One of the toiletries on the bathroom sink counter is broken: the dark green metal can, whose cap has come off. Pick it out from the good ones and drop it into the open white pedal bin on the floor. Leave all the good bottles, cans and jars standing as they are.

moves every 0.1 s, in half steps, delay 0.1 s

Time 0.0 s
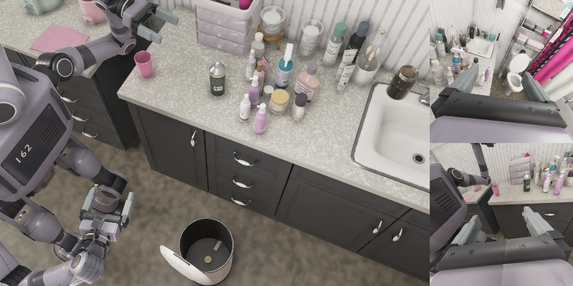C561 R420756349509522597599504490094e356785290 L456717464588520458461483410094e401774508

hold
E490494
E467479
E440462
E424452
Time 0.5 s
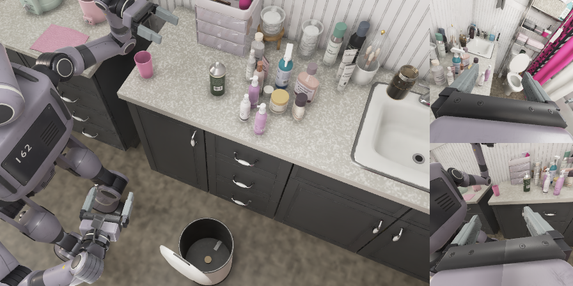C561 R420756349509522597599504490094e356785290 L456717464588520458461483410094e401774508

E430456
E454471
hold
hold
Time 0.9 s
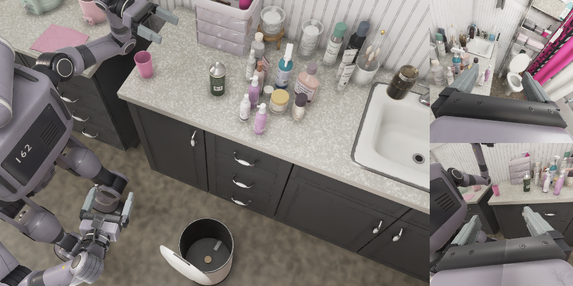C561 R420756349509522597599504490094e356785290 L456717464588520458461483410094e401774508

hold
hold
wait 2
L503502505503498505500
L506506509506496511500
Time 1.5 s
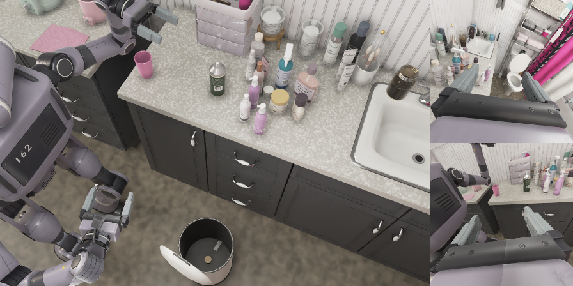C561 R420756349509522597599504490094e356785290 L456717464588520458461483410094e401774508

L511514516510494520500
L518524524513494527500
L533536531515494529500
L546548538512494531500
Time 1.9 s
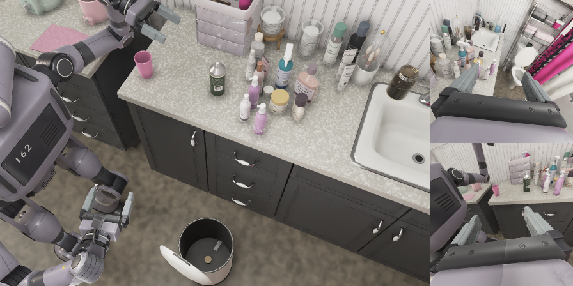C561 R420756349509522597599504490094e356785290 L459720467586535463467484407094e400768512

L556562538507496528500
L562570537502500521500
L566576536497502516500
L567578532496504511500
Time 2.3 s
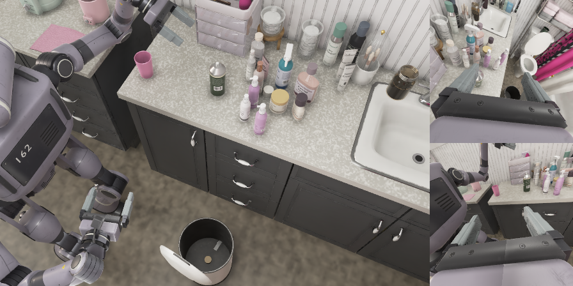C561 R420756349509522597599504490094e356785290 L470732475578553467472483406094e399766513

L566578529495504507500
L564578527495502507500
L560580526496500509500
L558580526500498512500
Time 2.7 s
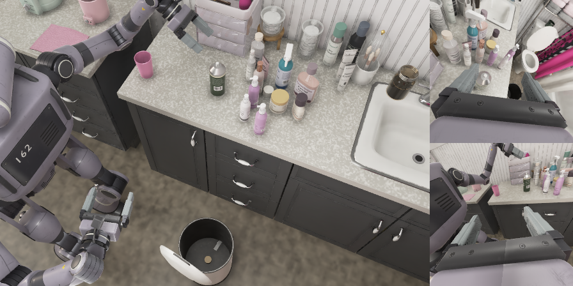C561 R420756349509522597599504489094e356785290 L484749481573558463471477407094e399773511

L546572523509496518500
L533560521516492524500
L515542517521488527500
L504528513523486527500
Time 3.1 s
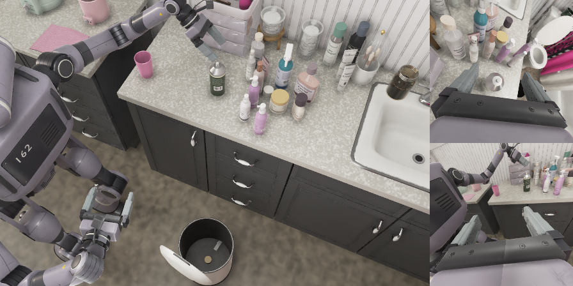C561 R420756349509522597599504489094e356785290 L494764486565569468476478405094e400769511

L496514511522486525500
L490508510522488523500
L488504510520490520500
L489502506517492518500
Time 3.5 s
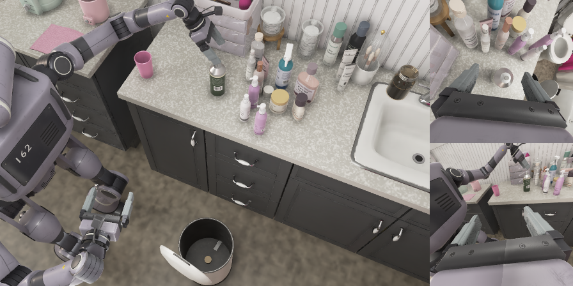C561 R420756349509522597599504490094e356785290 L493769489553584486488491401094e404760512

L491500502512494513500
L494500501508496510500
L496500501
hold
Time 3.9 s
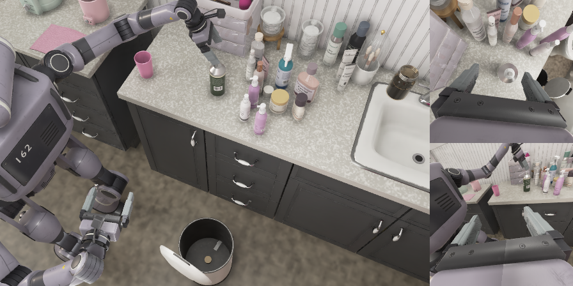C561 R420756349509522597599504490094e356785290 L491769490545589497494500400094e409759508

hold
hold
L498514489
L496530479
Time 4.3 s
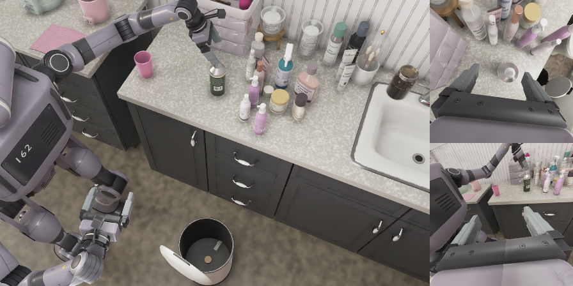C561 R420756349509522597599504490094e356785290 L491769490544590497494500400094e409759508

L498550471
L502566472
L508572479
L512566490e497526495
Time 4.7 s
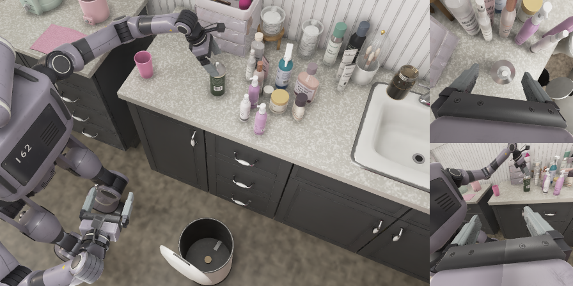C561 R420756349509522597599504490094e356785290 L491781484544590497494500400094e406761509

L513556496
L513544498
L510530500
L506520499500500500460
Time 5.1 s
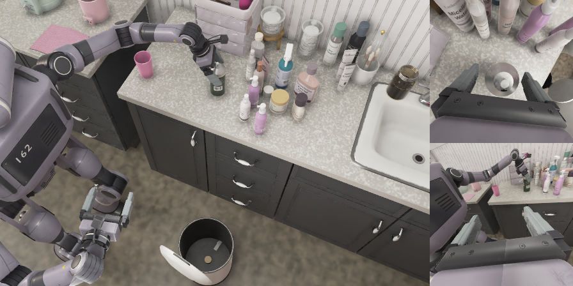C561 R420756349509522597599504490094e356785290 L494792483544590497494500400094e406766508

L502512500500500500460
L500506500500500500460
L500502500500500500460
L500500500500500500460
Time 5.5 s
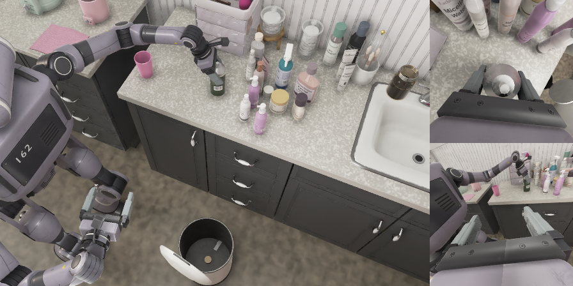C561 R420756349509522597599504490094e356785290 L494794483544590497494500400065e406767508

L500500500500500500490
L500500500500500500490
L500500500500500500490
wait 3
L500484500
L496466501
L487446502
L477438502
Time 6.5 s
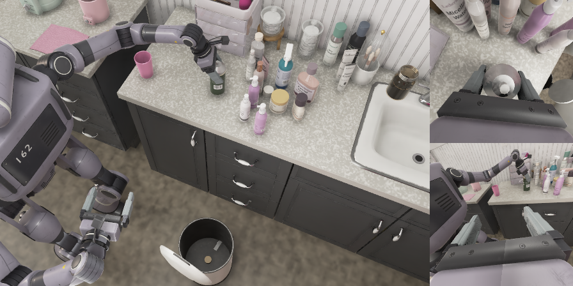C561 R421756349509522597599504490094e356785290 L494791483544590497494500400065e406766508

L473446503
L473464501
L482484500
hold
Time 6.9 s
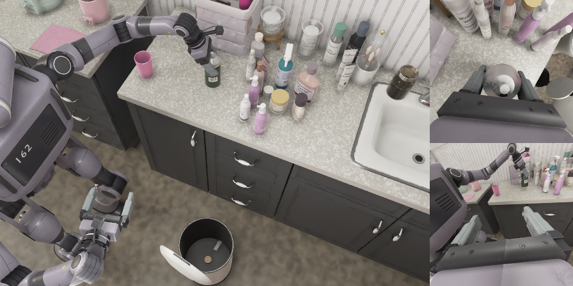C561 R420756349509522597599504490094e356785290 L489781484544590497494500400065e404762511

hold
hold
L502488482500502500500
L503478462500504500500
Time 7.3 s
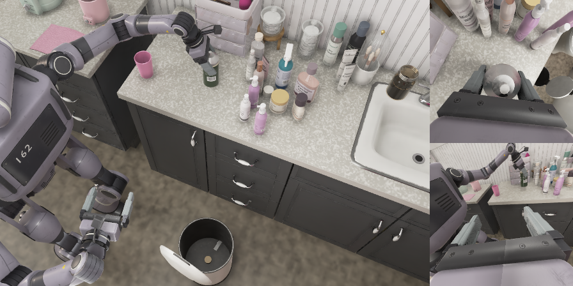C561 R420756349509522597599504490094e356785290 L488780484544590497494500400065e404761511

L507468434500506498500
L507466414500510498500
L506468399500512498500
L505476395498512498500
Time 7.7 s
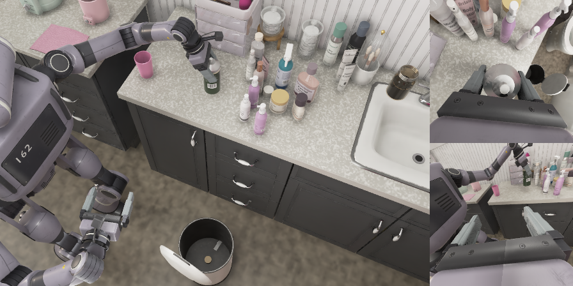C561 R420756349509522597599504490094e356785290 L490774469544590495488500401065e412764504

L503488391498512498500
L501500390498512500500e537502446
L500512388500512500500e533504445
L499520394500512498500
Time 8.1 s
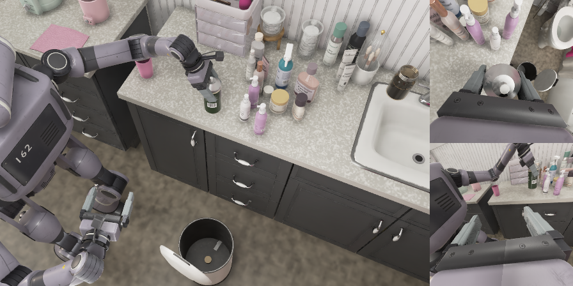C561 R420756349509522597599504490094e356785290 L490772445544589491479500402065e422765491

L496532395498512498500
L496538397498512500500
L493546401498512500500
L492550405498510498500
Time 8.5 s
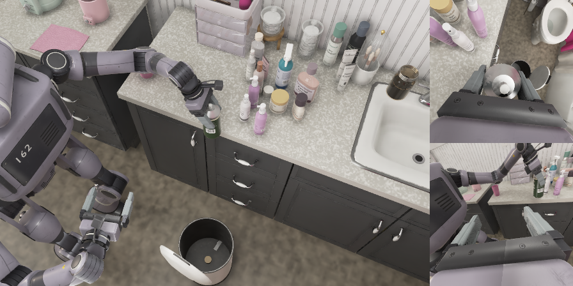C561 R420756349509522597599504490094e356785290 L490780423544589487471500404065e427768479

L492560409500510500500
L491566411500510500500
L492568415498510500500
L491570421498508498500
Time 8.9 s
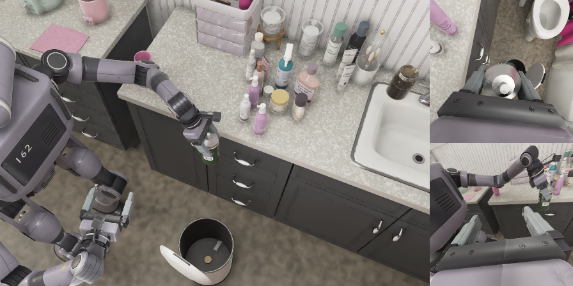C561 R421756349509522597599504490094e356785290 L489793403543589483464500407065e428774468

L489574424498508498500
L488578428500508500500
L489582433500508500500
L489586435498508498500
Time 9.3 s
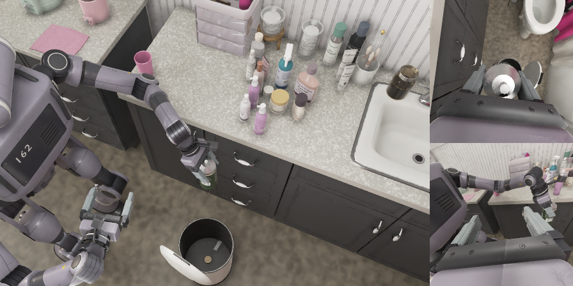C561 R420756349509522597599504490094e356785290 L487810387543588481459500409065e427780458

L488590438498506498500
L489592443498506500500
L488594449500506500500
L489594453500506498500
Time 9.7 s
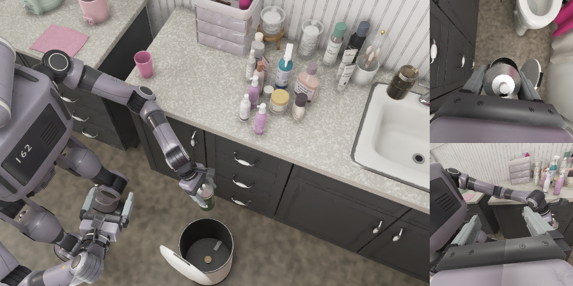C561 R420756349509522597599504490094e356785290 L484829374542588478454500411065e424786449

L488598457498506498500
L489594463498504500500e482514458
L487588471e486506458
L492572480500502500500e491498464
